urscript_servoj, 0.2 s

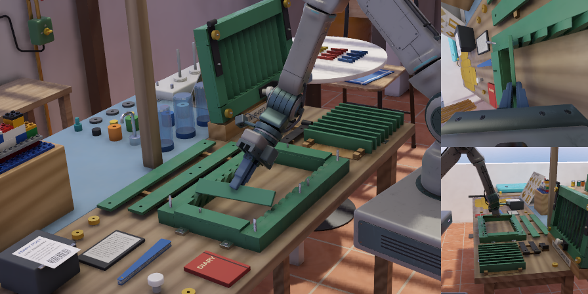R joints 4 39 17 124 81 35 -73, 479 228 851, 7 71 -70, 13 -70 -70, 7. Torso joints 498. Base. Camera -575 1304 1608, 66 -64 -40, -72 -69 -6
servoj([0.0772, 0.6779, 0.2881, 2.1615, 1.4126, 0.6043, -1.2788])
rq_move(239)
set_torso([0.498])
set_base([0.000, 0.000, 0.0000])

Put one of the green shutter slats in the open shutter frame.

servoj([0.0750, 0.6871, 0.2916, 2.1599, 1.4239, 0.5982, -1.2899])
rq_move(255)
set_base([0.000, 0.000, -0.0001])
